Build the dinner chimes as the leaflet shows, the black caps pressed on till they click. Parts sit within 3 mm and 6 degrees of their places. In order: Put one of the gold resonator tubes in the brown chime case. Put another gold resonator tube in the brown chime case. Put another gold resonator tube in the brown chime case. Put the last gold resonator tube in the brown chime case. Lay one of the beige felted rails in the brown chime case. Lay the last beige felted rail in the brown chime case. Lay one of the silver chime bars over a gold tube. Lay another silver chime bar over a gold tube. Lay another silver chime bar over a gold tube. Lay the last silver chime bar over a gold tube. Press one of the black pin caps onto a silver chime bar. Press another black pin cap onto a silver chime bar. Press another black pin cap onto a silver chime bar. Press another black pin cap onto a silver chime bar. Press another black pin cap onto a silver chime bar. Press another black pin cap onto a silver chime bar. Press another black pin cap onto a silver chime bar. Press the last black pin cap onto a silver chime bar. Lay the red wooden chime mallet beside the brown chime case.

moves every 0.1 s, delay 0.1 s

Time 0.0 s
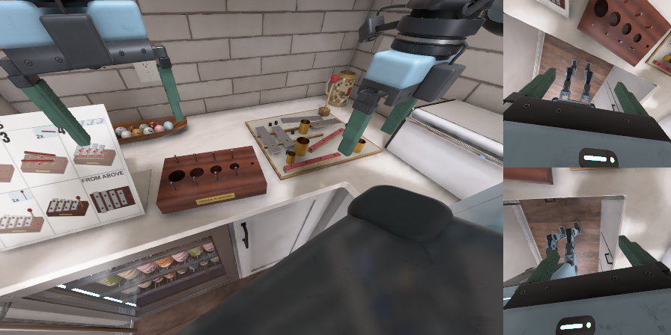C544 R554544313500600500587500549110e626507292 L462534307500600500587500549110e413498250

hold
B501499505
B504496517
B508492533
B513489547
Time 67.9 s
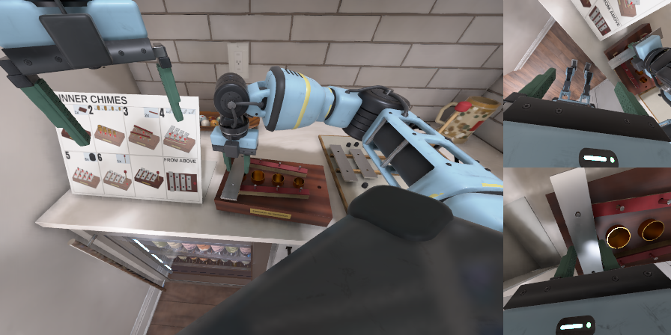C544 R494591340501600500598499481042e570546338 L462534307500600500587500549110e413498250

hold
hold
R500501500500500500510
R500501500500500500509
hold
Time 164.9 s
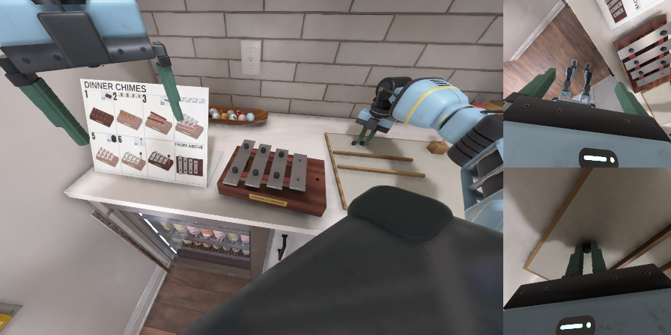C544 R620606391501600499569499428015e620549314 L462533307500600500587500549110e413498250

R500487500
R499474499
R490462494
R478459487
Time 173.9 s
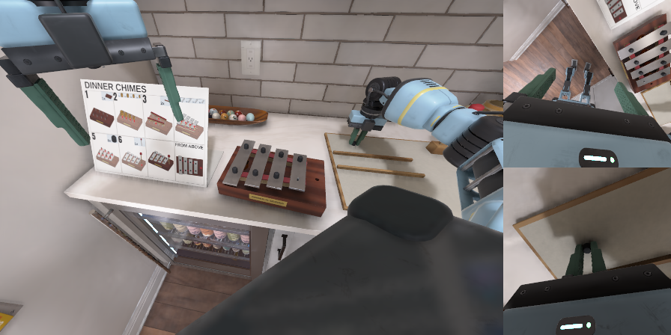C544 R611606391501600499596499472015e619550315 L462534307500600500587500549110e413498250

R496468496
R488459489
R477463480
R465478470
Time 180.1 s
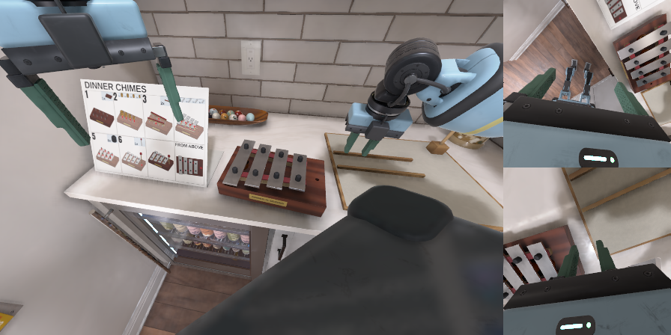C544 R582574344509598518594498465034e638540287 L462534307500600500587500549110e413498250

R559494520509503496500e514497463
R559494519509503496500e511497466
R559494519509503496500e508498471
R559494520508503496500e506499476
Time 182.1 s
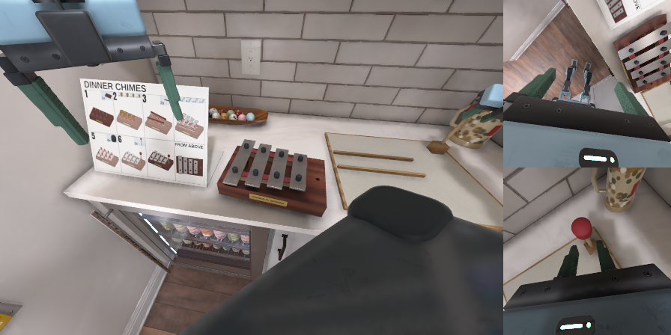C544 R683568373534576555585500448034e644541270 L462533306500600500587500549110e413498250

hold
R504509506
R507518512499500499500
R508520514
R507517512
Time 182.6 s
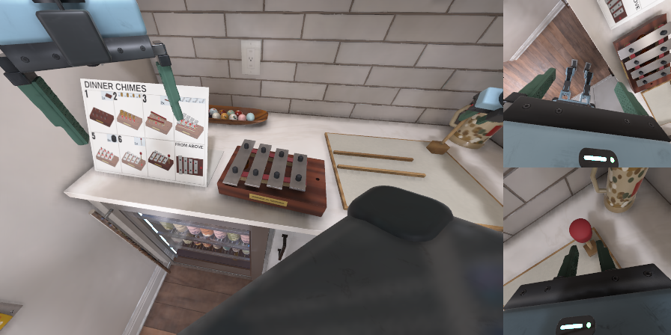C544 R685573376534577554585498448034e643542275 L462533306500600500587500549110e413498250

R506514510
R505511508
R503507505
hold
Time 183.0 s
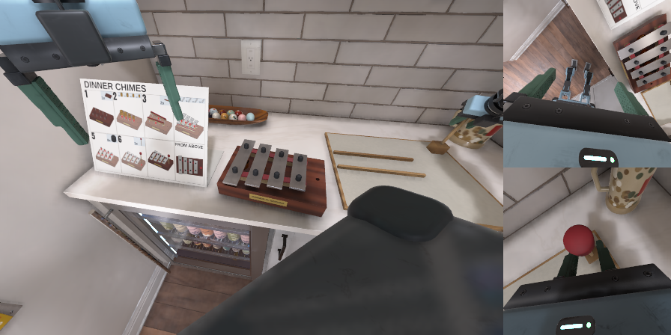C544 R688579380535577554585498448034e642542279 L462533306500600500587500549110e413498250

hold
hold
R500500499500500500473
R500500500
hold
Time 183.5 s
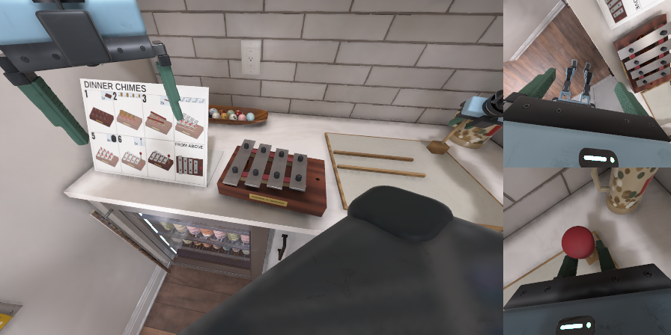C544 R688579380535577554585498448024e642542279 L462533306500600500587500549110e413498250

hold
hold
hold
R500492500500500500497
R500478500500500500497
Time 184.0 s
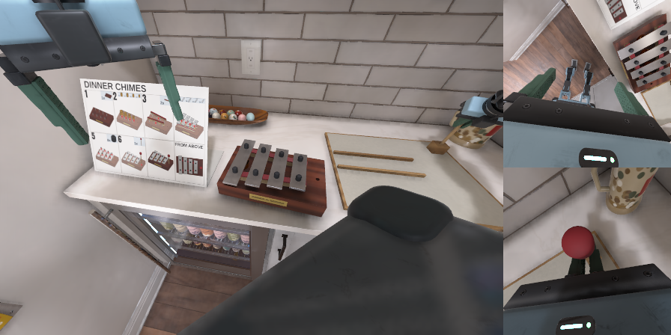C544 R688578381535577554585498448009e641542279 L462533306500600500587500549110e413498250

R493467498500499500497e500499501
R480461496500498500497e501499496
R462465494501496500500e504497489
R447479490500492500500e506498480
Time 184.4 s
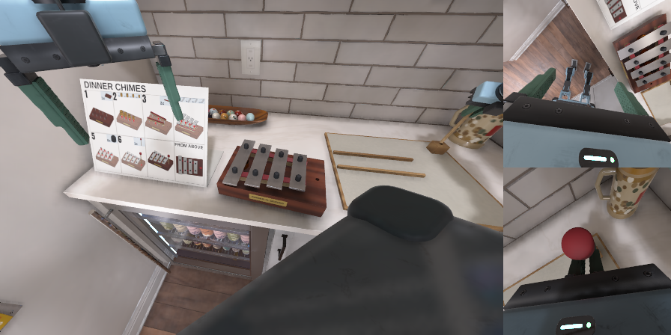C544 R682564380533577555586498450009e642541277 L462533307500600500587500549110e413498250

R438489488500488500500e506500478
R435494488499487501500e504502482
R434494488499487501500e502502489
R433493489500487501500e502501491
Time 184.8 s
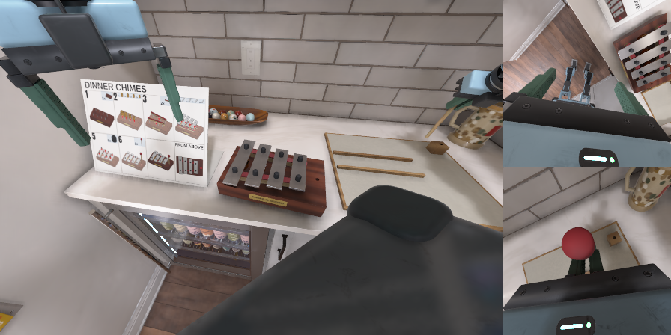C544 R655559376524576560594498465009e644542269 L462533307500600500587500549110e413498250

R434494488500487501500e501500496
R434494488499487501500e500500501
R433495488499487500500e499501506
R433493488500486500500e498500510
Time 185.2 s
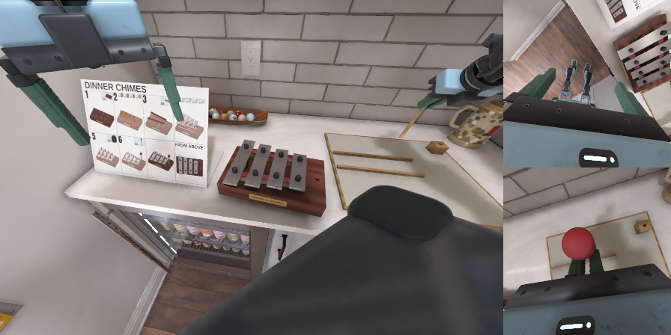C544 R626556371512576563599498483009e644542269 L462534307500600500587500549110e413498250

R434493488499486501500e496500517
R434493488499487501500e495501522
R434493488500487501500e493499525
R434493488500487500500e490499531
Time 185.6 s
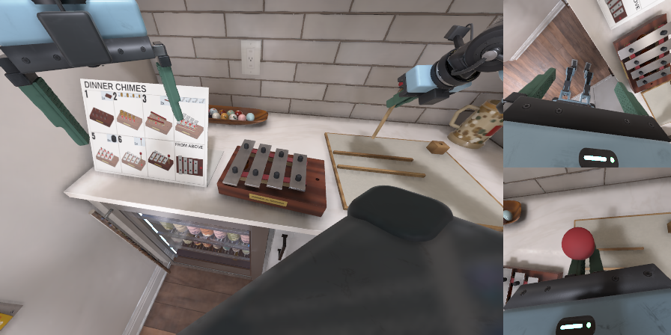C544 R597552367499576564600499503009e642542278 L462533307500600500587500549110e413498250

R435494488499487500500e486498536
R438494488500488500500e483499538
R450499490500491501500
R468506494500495501500
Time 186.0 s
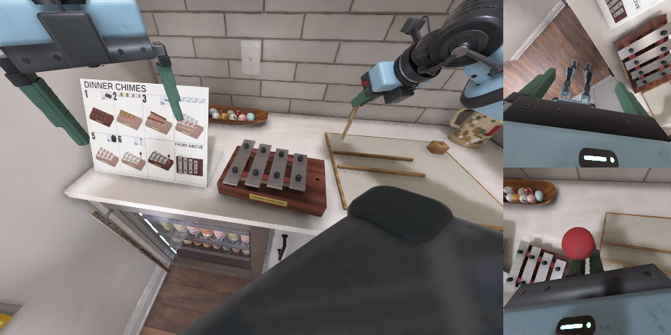C544 R569549362487576563598499521009e636541293 L462533306500600500587500549110e413498249

R485509497
R495505498
hold
hold
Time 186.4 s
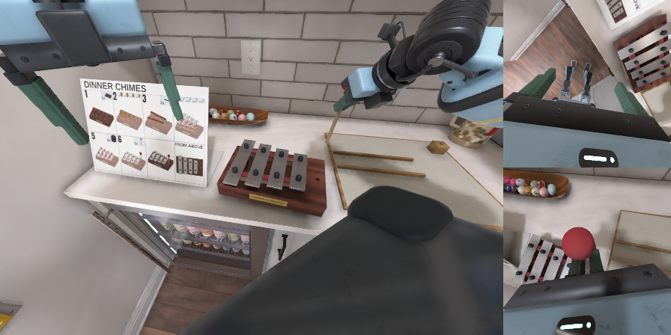C544 R563552361485577563597499524009e634541295 L462533306500600500587500549110e413498250

hold
B498502500
B494508500
B488516500
B483523500
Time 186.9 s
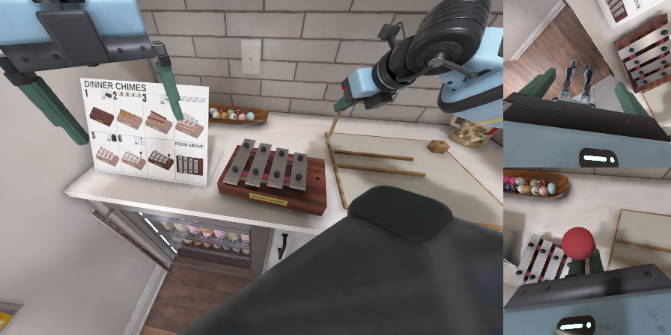C544 R563552360485577562597500524009e633541293 L462533306500600500587500549110e412498247

B479528500
B478530500
R500500500 B480527500
B483522500
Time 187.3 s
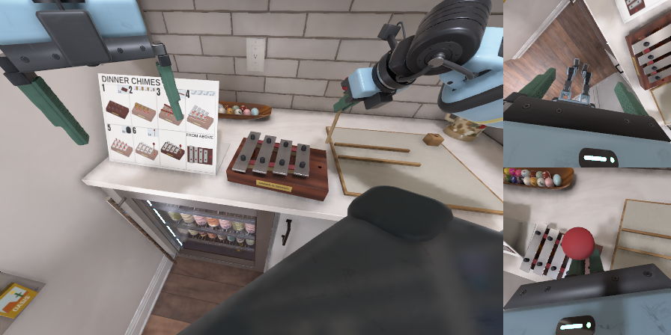C544 R563552361485576563597499524009e634541294 L462533307500600500587500549110e413498248

B488515500
B495507500
hold
hold
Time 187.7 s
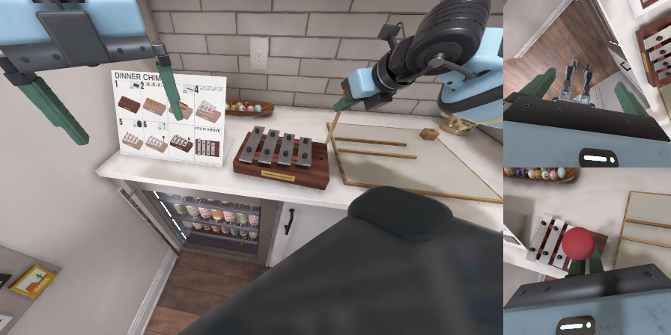C544 R563552361485576563597499524009e635541296 L462533307500600501587500549110e413498250

hold
hold
hold
hold
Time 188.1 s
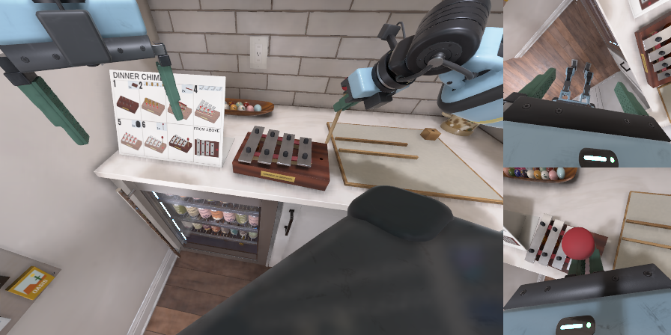C544 R563552361485577563597499524009e634541295 L462533306500600500587500549110e413498250

hold
hold
hold
R500508499
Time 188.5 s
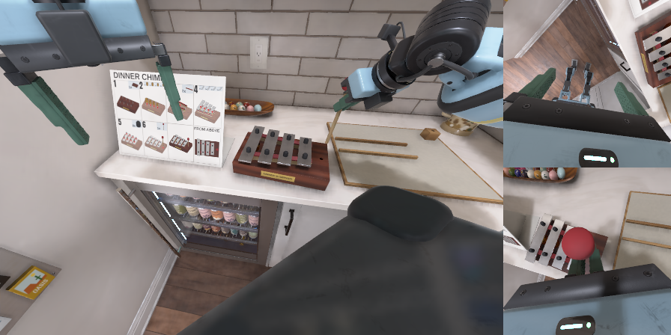C544 R563552361485577563597499524009e634541295 L462533306500600500587500549110e413498249

R500518499
R500522500
R500522500
R500520500
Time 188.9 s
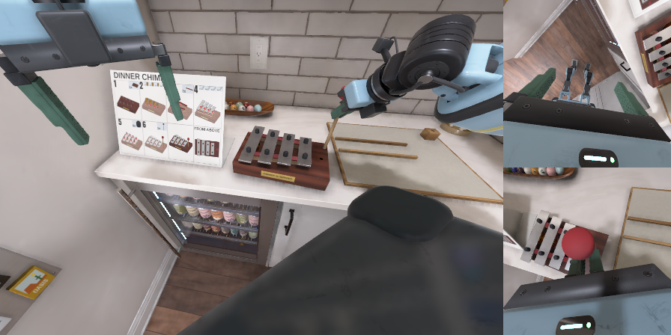C544 R563559361485577563597499524009e636541292 L462533306500600500587500549110e413498250

R500517500
R500510500
hold
hold
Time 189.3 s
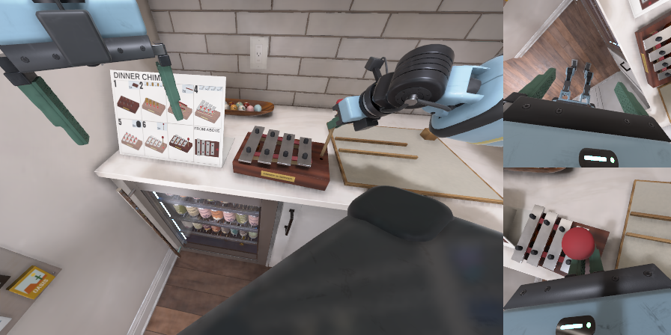C544 R563565361485577563597499524009e637541290 L462533306500600500587500549110e413498250

hold
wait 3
R501503499499500500500
R501507499498500500500
R501508500
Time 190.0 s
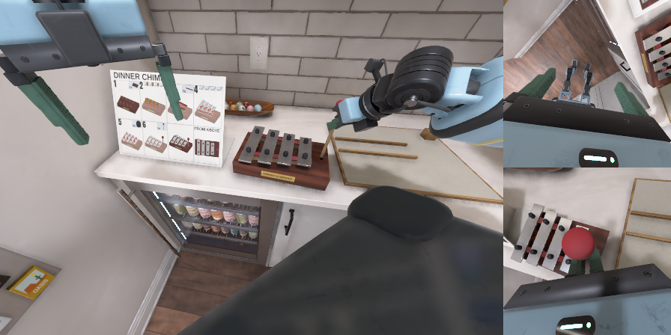C544 R563567360485577561597500524009e637541290 L462533306500600500587500549110e413498250

R501507500
R501508500
R500511500
R500514500
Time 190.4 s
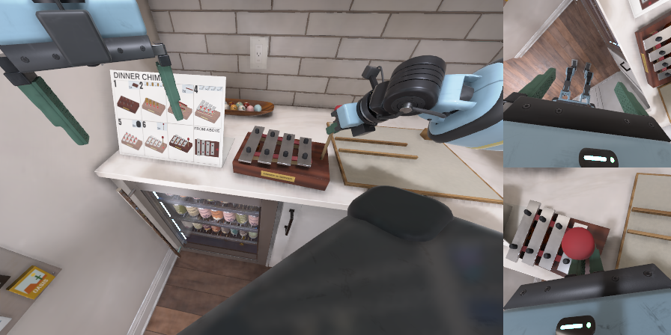C544 R563571360485578561597500524009e638541289 L462533306500600500587500549110e413498250

R500517500
R500516500
R500513499
R500507499
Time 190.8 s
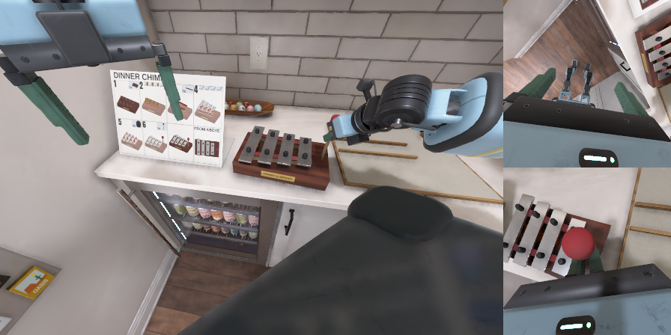C544 R563578360485578561597500524009e638540288 L462533306500600500587500549110e413498250

hold
hold
R500500500499500500510
R500500500499500500509
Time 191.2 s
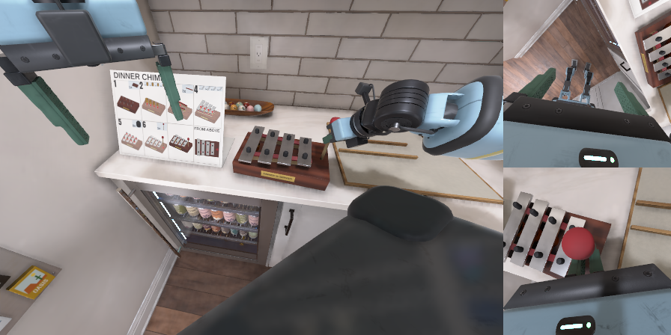C544 R563578360485578561597500524016e638540288 L462533306500600500587500549110e413498250

R500500500500500500500
hold
R501496496500500500522
R503487490
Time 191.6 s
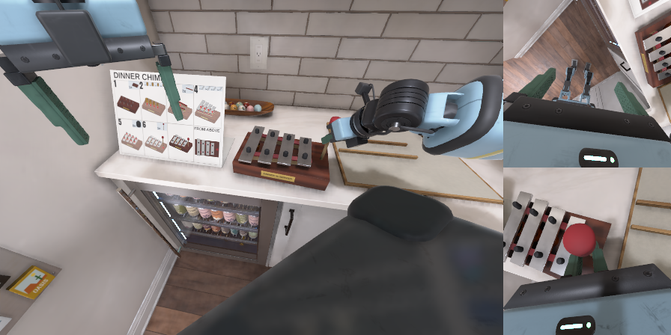C544 R564577359485578561597500524018e638540287 L462533306500600500587500549110e413498249

R504480485
R505478483e504502490
R505475482
R505472481
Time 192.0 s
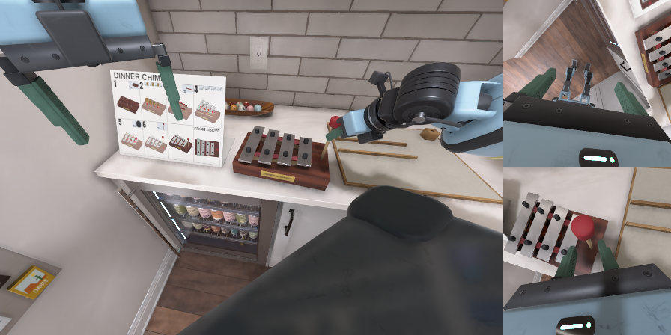C544 R565567352485578561597500524040e640540283 L462533307500600500587500549110e413498250

R505467479500500499500
R506462478
R505465479
R504474484
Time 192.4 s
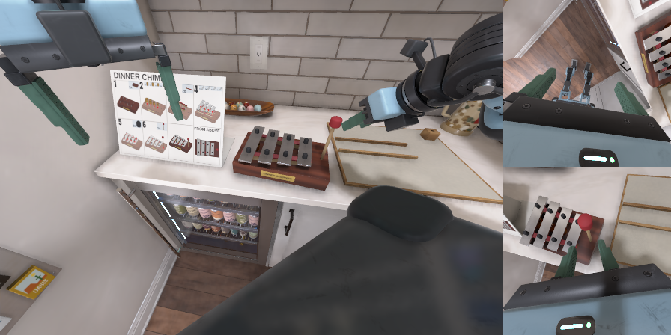C544 R568552343486578561597499524040e641540281 L462533307500600500587500549110e413498250

R503485491
R501494498
R500499500
hold
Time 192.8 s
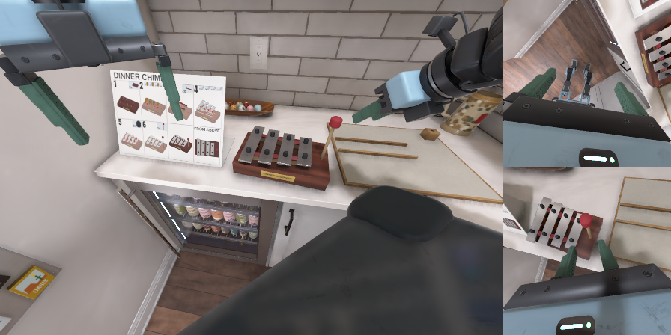C544 R568548340485578561597499524040e640540282 L462533307500600500587500549110e413498250

hold
R499510507500500500494
R497520514499500501500
R496529520499500502500e500501498
R496533523499500502500e500502500
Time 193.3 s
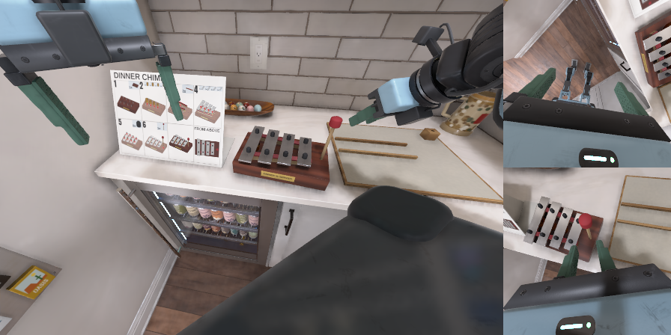C544 R567554345485578560597500524034e641540281 L462533307500600500587500549110e413498250

R496529520e499502503
R496522515500500501500e498500504
R497517512
R498514511
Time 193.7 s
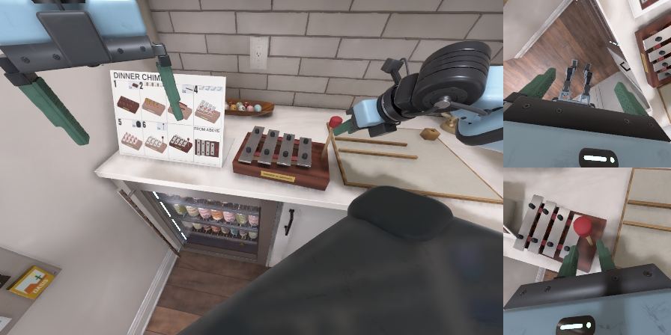C544 R566566353484579560597502524034e640540282 L462533306500600500587500549110e413498249

R497513510
R497514510
R497514511
R497513510
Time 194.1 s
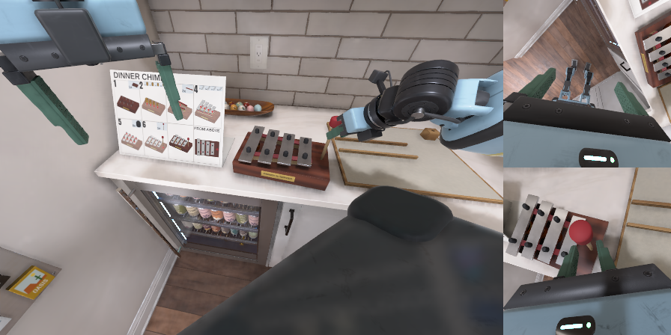C544 R565572357484578560597502524034e639540285 L462533306500600500587500549110e413498249

R497513509
R497511508
R499506505
R500502502
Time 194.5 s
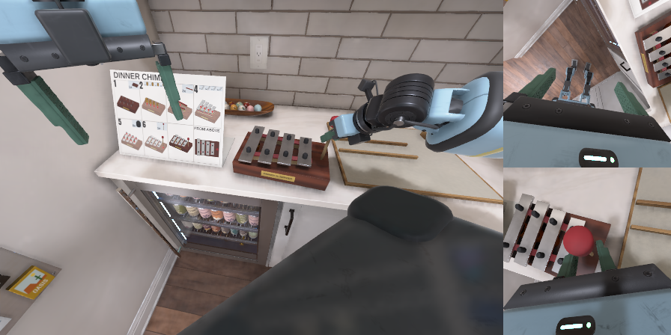C544 R564577361484578560597502524034e638541287 L462533306500600500587500549110e413498249

hold
hold
R500500500500500500473
hold
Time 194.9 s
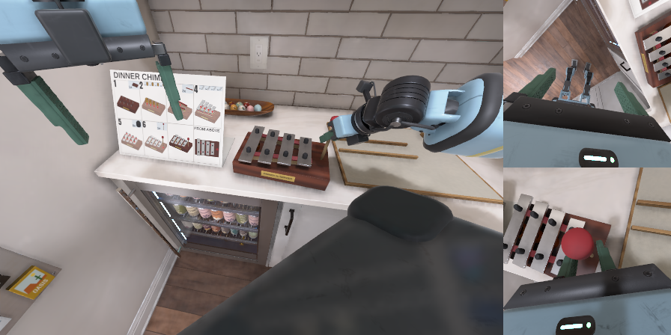C544 R564578361484578560597502524029e638541288 L462533306500600500587500549110e413498249

R499500499
R499500498502500499500
R499500497
R499500498502500499500
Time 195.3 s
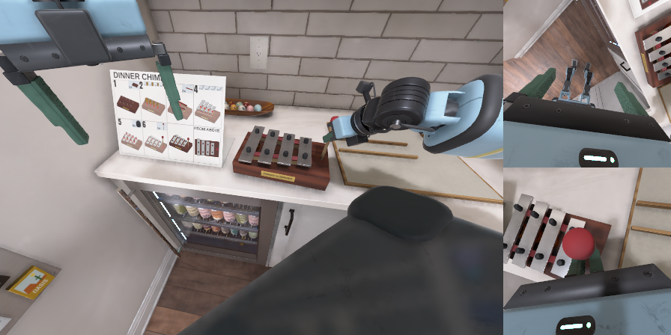C544 R564578361484577561597501524009e638540287 L462533306500600500587500549110e413498249

R499500499501500499496
hold
hold
hold
hold
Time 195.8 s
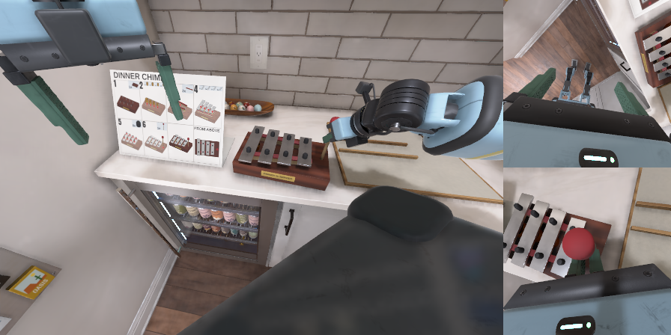C544 R563578360485577562597500524009e638540288 L462533306500600500587500549110e413498249

hold
R500500500500500500510
R500500500500500500509
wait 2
R501496496500500500522
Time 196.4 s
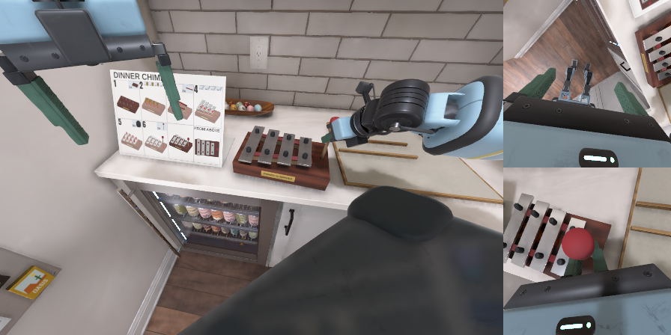C544 R563578360485577562597500524018e638540288 L462533306500600500587500549110e413498249

R503488490
R505481485
R505477482
R505475481
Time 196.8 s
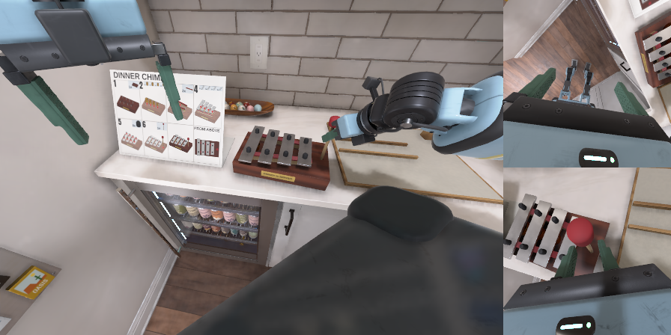C544 R565571355485577562597500524040e640539283 L462533306500600500587500549110e413498249

R505472480e503503492
R506468479
R506463478
R505466479500500499500
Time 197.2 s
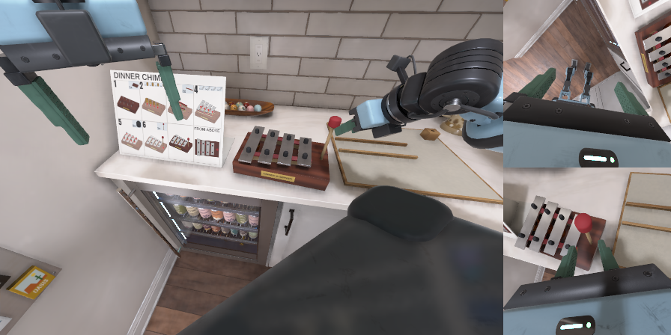C544 R567558346485577562597500524040e641541280 L462533307500600500587500549110e413498250

R504474484
R502484491
R501494497
hold
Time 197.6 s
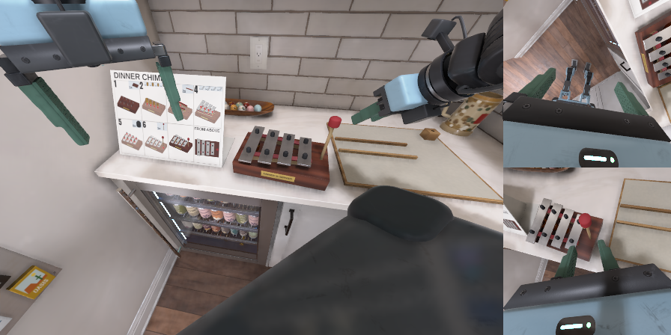C544 R568548340485577562597499524040e641540281 L462533307500600500587500549110e413498250

hold
hold
R498509506499500500490
R497520514
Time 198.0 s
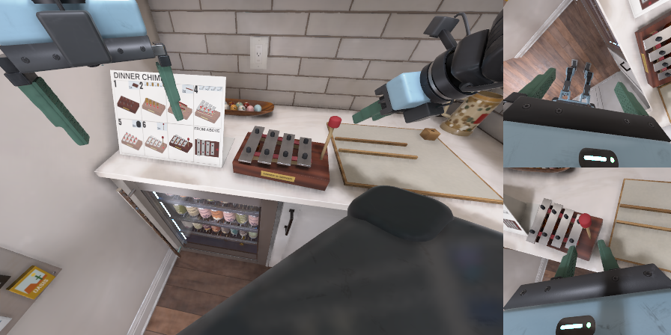C544 R568549341485577562597499524038e641540281 L462533307500600500587500549110e413498250

R496529520498500500500
R495533523
R495529520499500501500
R496523516499500501500
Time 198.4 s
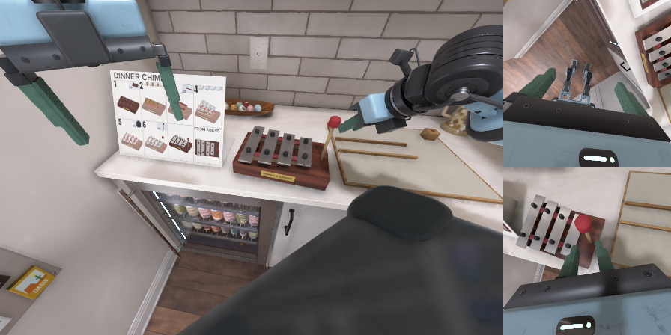C544 R566563350485579560597500524030e640540282 L462533307500600500587500549110e413498249

R497517512
R497514511e497503507
R497514510e497504507
R497514510
